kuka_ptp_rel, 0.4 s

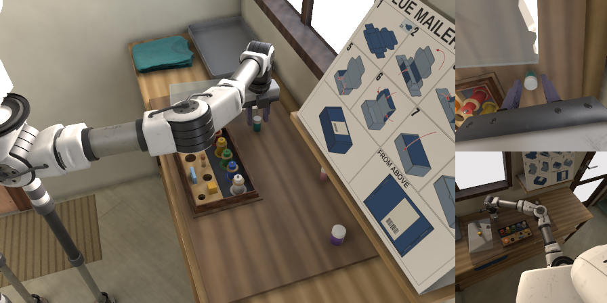R joints -1 97 -101 71 -79 82 -38, 747 369 55, 0 1 -100, 95 32 0, 40. Torso joints 605. Base. Camera 700 -580 877, -3 70 -71, 100 2 -3

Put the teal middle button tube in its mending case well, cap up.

PTP_REL {A1 -0.03, A2 -0.10, A3 -0.08, A4 -0.03, A5 -0.06, A6 -0.11, A7 0.00}
GRIP(21.9)
